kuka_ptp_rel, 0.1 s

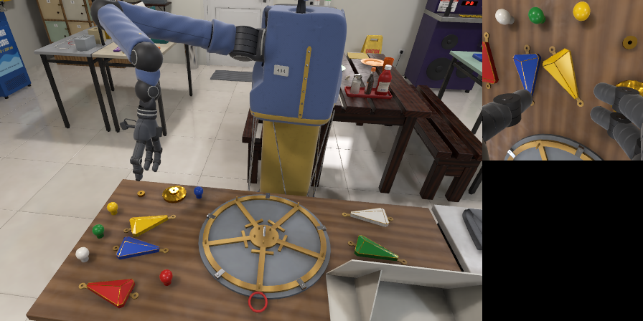R joints 122 60 -121 117 -73 -3 -41, 741 -419 205, 30 -5 -95, -95 -8 -30, 70, tips 0 -47 176, 15 45 178, -15 45 178. Torso joints 637. Base. Camera 1482 82 830, -80 -19 -57, -24 97 1

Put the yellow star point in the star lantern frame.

PTP_REL {A1 0.28, A2 0.24, A3 -0.30, A4 -0.49, A5 -0.17, A6 0.63, A7 -0.83}
